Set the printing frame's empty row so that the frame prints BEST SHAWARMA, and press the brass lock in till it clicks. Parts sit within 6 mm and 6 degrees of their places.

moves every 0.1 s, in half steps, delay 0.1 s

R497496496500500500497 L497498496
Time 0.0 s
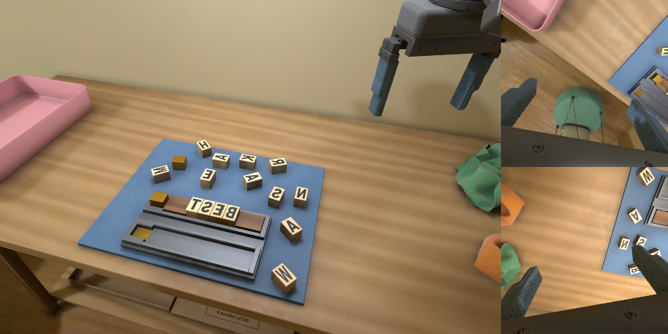C541 R558556346500600500401500484110e629507241 L392547355500600500599500515110e294497274

R496500499500506500500
R488510502500516500490
R473530508500536500500
R456552516500560500491
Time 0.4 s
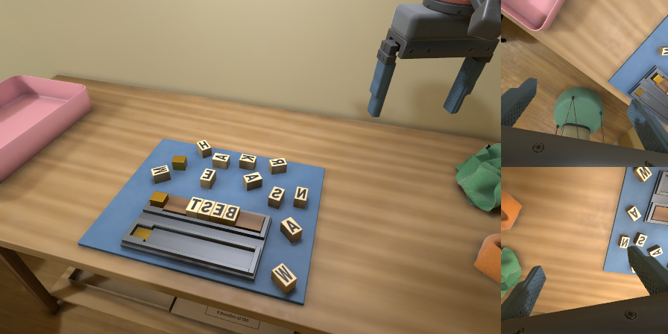C541 R556558346500600500400500492100e628509241 L392547355500600500599500516110e294497274

R445568522500578500500e434610536
R435578526502588500491e422620536
R433582524502594498500e416618534
R431584524500596498491e410614533 L499496496
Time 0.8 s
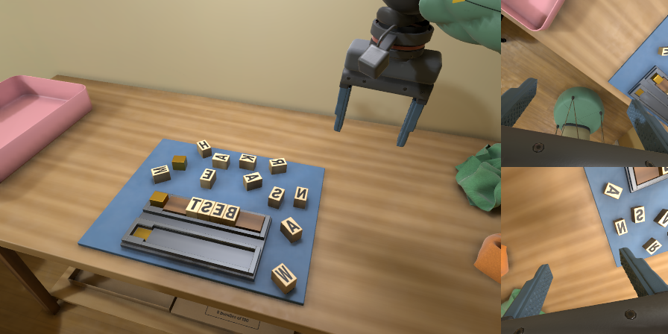C541 R545573352500600500412500547082e617527246 L392547355500600500599500516110e294497274

R433582526500596500500e405608528
R433582526502596500491e400604525
R433580526502594500500e406586524
R433582526502594500492e417564530
